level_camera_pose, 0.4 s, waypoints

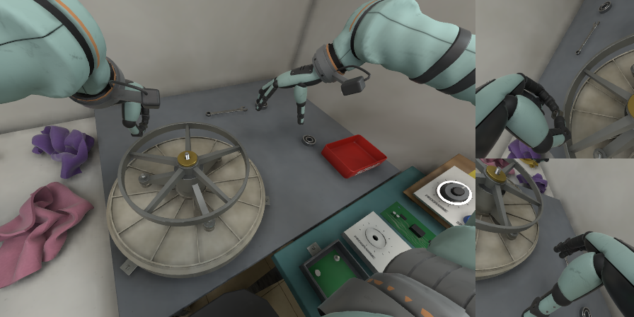R 123 239 352, 0 100 0, -90 0 44, 81, tips 13 -10 103, 20 89 104, 5 90 105. L -153 246 272, 1 100 0, 9 0 -100, 3, tips 15 -27 90, 16 -48 92, 6 -38 53. Base. Head -30 38. Camera 433, 8 75 65, 99 -11 0
R531560338500600500410500544081t500500500i500500500m500500500 L462562318501600500509500400003t500500500i500500500m500500500 B500500500 E500500

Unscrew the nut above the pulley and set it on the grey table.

L443565326500600500457500410000t501491496i501509495 B500499500 E499500
